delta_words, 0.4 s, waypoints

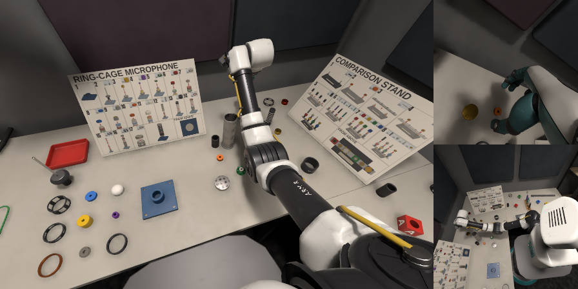R 105 442 629, 0 100 0, -9 0 100, 63, tips 15 7 124, 24 83 125, 6 87 125, -10 40 66, -21 39 60. Base. Head -18 48. Camera 596, 2 79 62, 100 -2 0

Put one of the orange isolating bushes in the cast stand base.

R right 48 down 70 away 38 ccw 8 close 17t500509500i500493500m500489500r500500500l501500500 B500500500
